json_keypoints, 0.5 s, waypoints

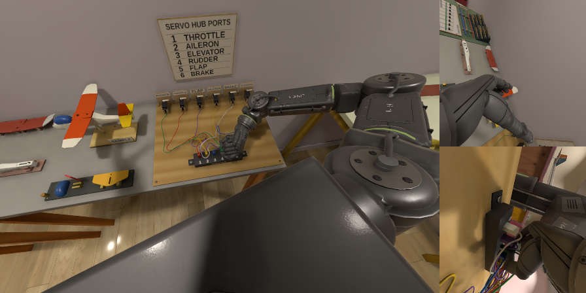R 323 -130 45, 24 86 -45, -97 25 -4, 3, tips 14 27 90, 15 48 92, 5 37 53, -9 37 47, -18 35 43. L 461 211 361, 68 -69 -25, -56 -71 43, 81, tips 13 10 103, 18 -89 104, 3 -89 105, -11 -90 102, -24 -88 86. Base. Head -26 60. Camera 112 -29 490, 44 -21 -87, -43 -90 0
{"right": {"points": [294.7, -233.2, 98.1, 334.3, -132.5, 45.1, 312.1, -126.8, 44.2], "thumb": [14.2, 27.2, 90.5], "index": [15.2, 48.1, 91.9], "middle": [5.3, 37.5, 52.8], "ring": [-8.6, 36.6, 46.6], "little": [-18.3, 35.1, 42.9]}, "left": {"points": [379.4, 293.5, 391.4, 432.6, 175.1, 382.9, 488.8, 246.1, 339.3], "thumb": [12.6, 10.3, 103.3], "index": [17.8, -89.0, 104.3], "middle": [3.3, -89.5, 105.3], "ring": [-10.6, -90.1, 102.1], "little": [-23.7, -87.9, 85.7]}, "base": [0.0, 0.0, 0.000], "head": [-0.446, 1.053]}

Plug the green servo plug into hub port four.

{"right": {"points": [295.2, -233.0, 94.6, 333.5, -131.6, 42.1, 314.1, -126.7, 41.3], "thumb": [15.2, 35.2, 86.6], "index": [16.3, 40.1, 87.8], "ring": [-8.7, 36.4, 46.8], "little": [-18.0, 35.1, 42.9]}, "left": {"points": [379.4, 293.4, 391.3, 432.6, 175.0, 382.9, 488.9, 246.1, 339.3]}, "base": [0.1, -0.1, 0.000], "head": [-0.445, 1.051]}
